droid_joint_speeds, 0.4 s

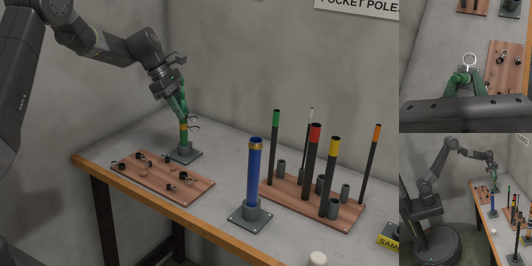R joints -11 53 64 -33 67 -74, 708 -48 149, 8 -50 -86, -99 -16 0, 26. Torso joints 423. Camera -174 -658 691, 74 46 -49, 53 -85 0

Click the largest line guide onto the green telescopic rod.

[0.00, 0.00, 0.00, -0.01, 0.00, 0.01, 0.65, 0.000]
